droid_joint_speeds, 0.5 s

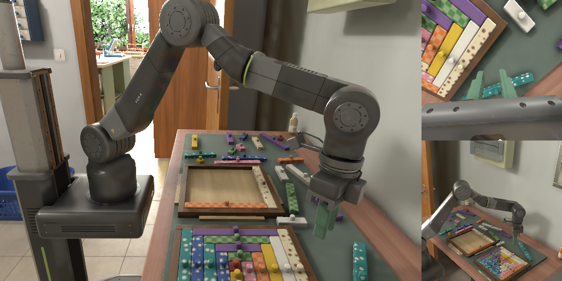R joints 30 48 55 0 77 17, 569 -369 99, 0 0 -100, 73 68 0, 26. Torso joints 501. Base. Camera 326 -776 427, 5 93 -36, 100 -4 4

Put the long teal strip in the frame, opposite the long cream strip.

[0.05, 0.38, -0.67, 0.00, 0.28, -0.61, 0.76, 0.000, 0.000, 0.000, 0.000]
